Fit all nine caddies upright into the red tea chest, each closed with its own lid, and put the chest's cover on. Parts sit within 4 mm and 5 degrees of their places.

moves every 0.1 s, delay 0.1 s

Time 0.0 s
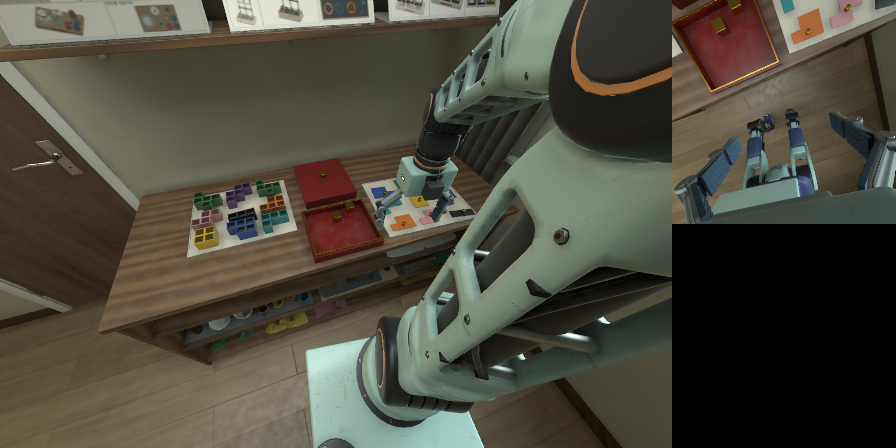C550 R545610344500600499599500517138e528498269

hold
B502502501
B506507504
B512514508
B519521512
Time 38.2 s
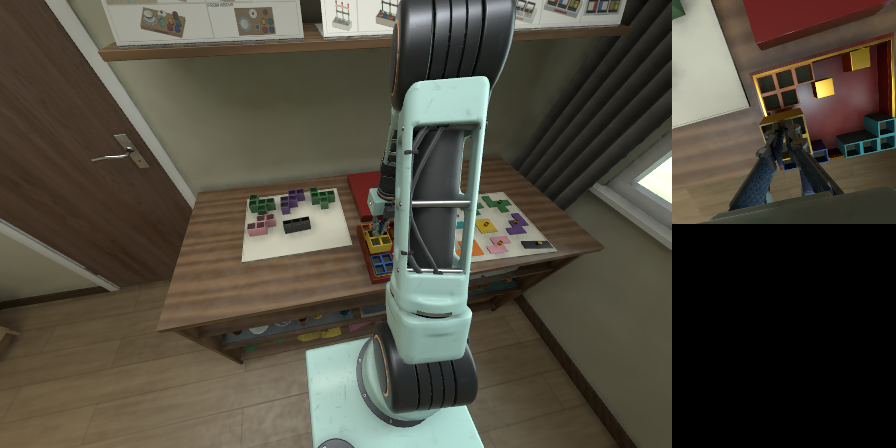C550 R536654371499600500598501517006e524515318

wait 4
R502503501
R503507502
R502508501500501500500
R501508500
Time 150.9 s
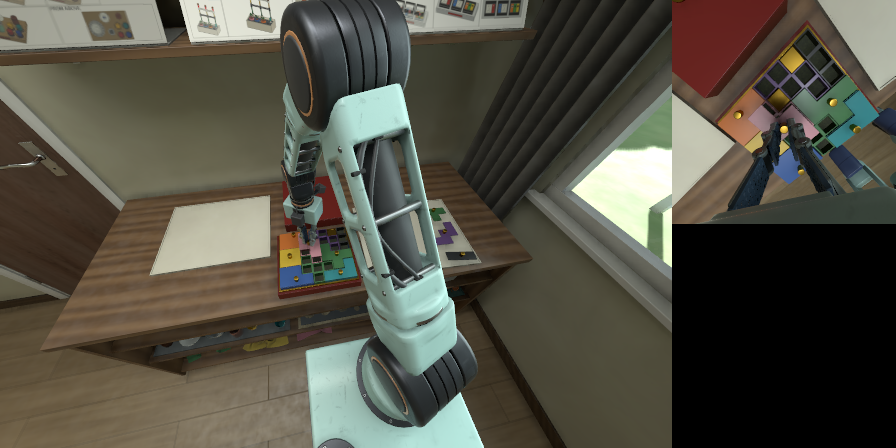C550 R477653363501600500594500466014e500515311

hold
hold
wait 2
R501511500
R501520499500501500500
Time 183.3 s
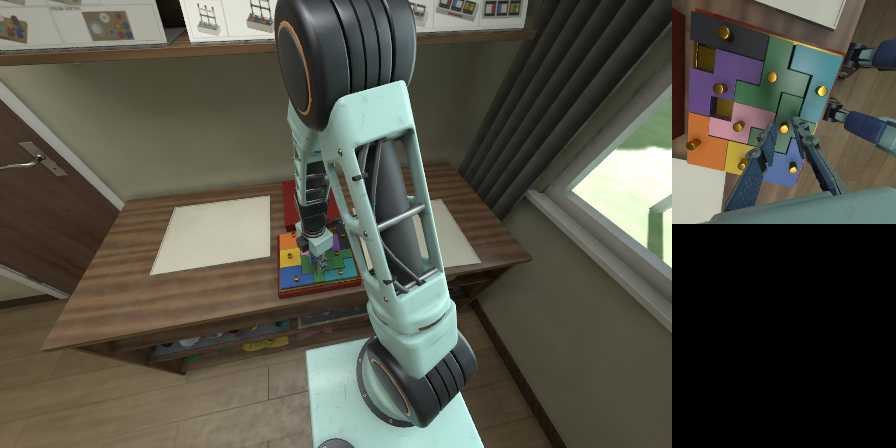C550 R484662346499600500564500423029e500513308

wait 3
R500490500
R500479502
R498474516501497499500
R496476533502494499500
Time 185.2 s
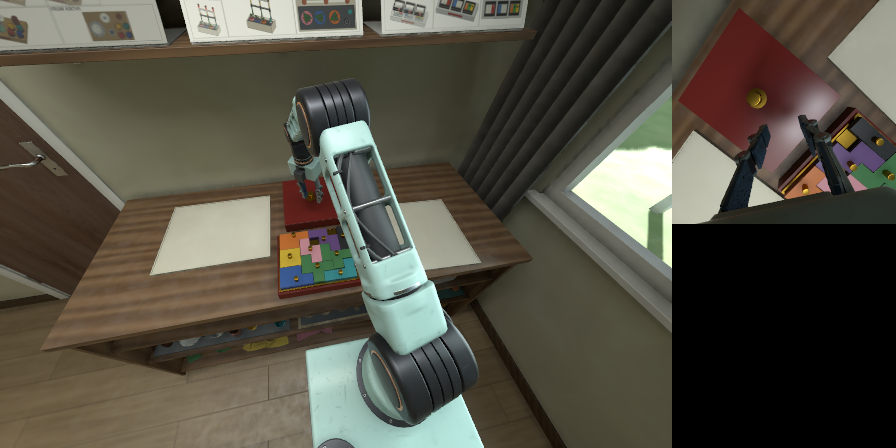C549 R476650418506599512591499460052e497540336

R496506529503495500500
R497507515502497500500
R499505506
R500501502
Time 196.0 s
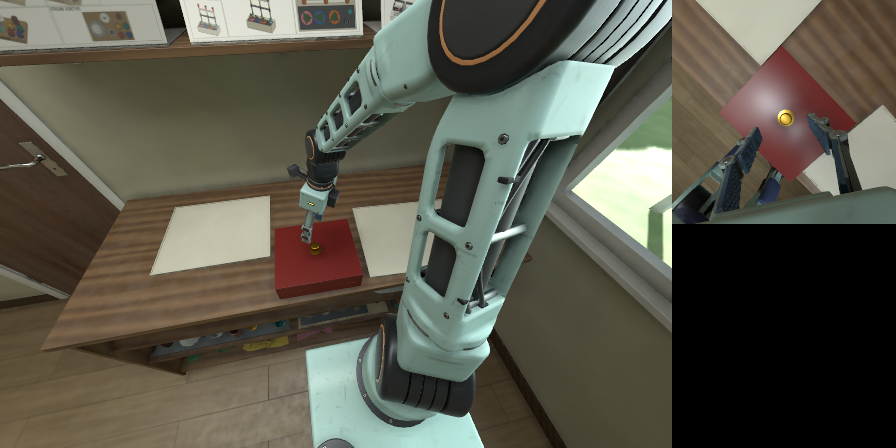C550 R482629359483598506534500594080e527503296

hold
hold
hold
hold
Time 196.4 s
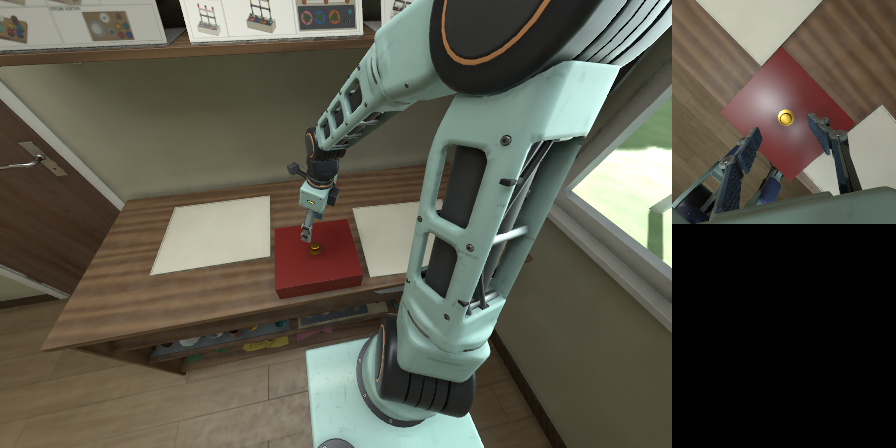C550 R482628359483598506534500594080e527503296

hold
hold
hold
hold
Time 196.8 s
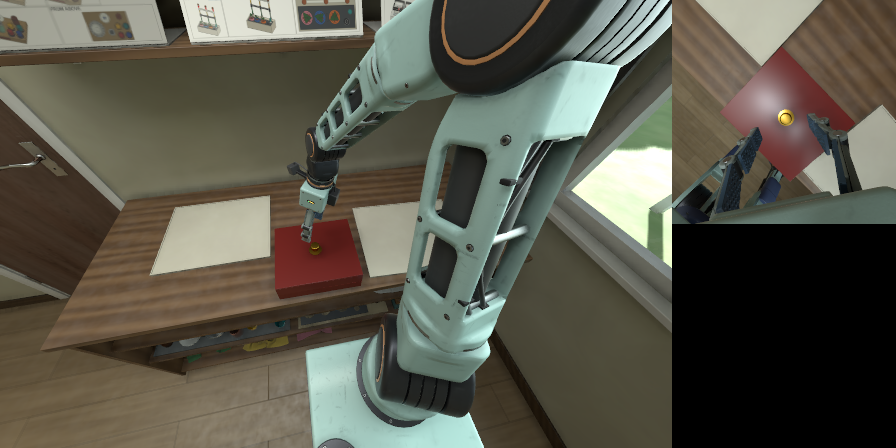C550 R482628359483598506534500594080e527503296

hold
hold
hold
hold
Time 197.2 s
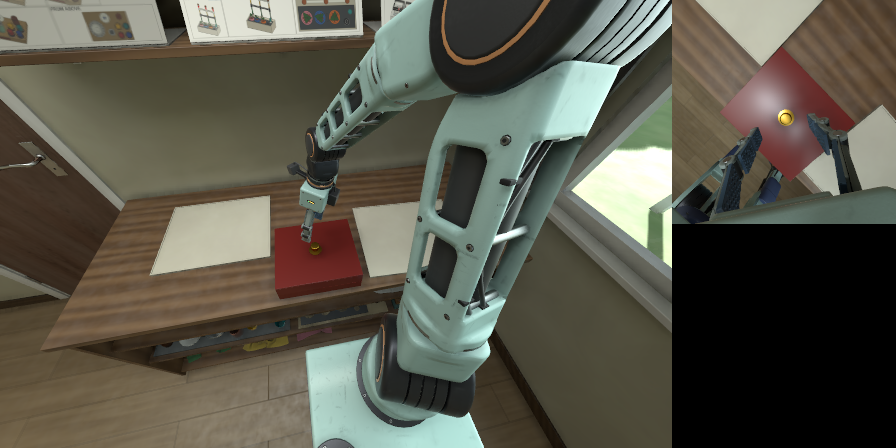C550 R482628359483598506534500594080e527503296

done
